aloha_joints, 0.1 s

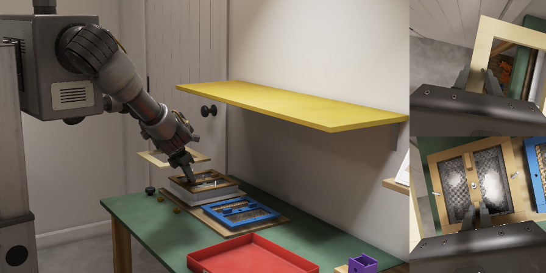R joints 43 -5 -63 62 -41 -72 -73, 572 39 847, 44 -5 -90, -11 -99 1, 11. L joints 32 27 -14 70 -57 -54 -121, 643 365 877, 44 -4 -90, -11 -99 -1, 36. Torso joints 876. Base. Camera -462 -1445 1456, 58 78 -24, 80 -60 0
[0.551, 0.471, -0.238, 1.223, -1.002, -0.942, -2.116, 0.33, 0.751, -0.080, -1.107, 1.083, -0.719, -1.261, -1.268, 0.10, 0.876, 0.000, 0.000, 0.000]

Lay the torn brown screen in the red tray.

[0.549, 0.471, -0.233, 1.225, -1.008, -0.939, -2.112, 0.00, 0.745, -0.078, -1.080, 1.109, -0.747, -1.288, -1.262, 0.00, 0.876, 0.000, 0.000, 0.000]
